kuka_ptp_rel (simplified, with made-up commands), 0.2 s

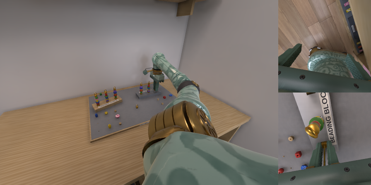R joints -32 69 73 65 114 -134 -38, 216 -770 900, 1 -1 -100, 64 -76 1, 13. L joints 9 -1 -16 99 37 -117 55, 384 147 582, 0 0 -100, 0 -100 0, 110. Torso joints 229. Base. Head -74 32. Camera 140 -86 1285, 24 -82 -53, -96 -28 0

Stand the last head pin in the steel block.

R: PTP_REL {A1 0.21, A2 -0.06, A3 -0.36, A4 -0.15, A5 -0.34, A6 0.45, A7 -0.40}
R: GRIP(0.4)
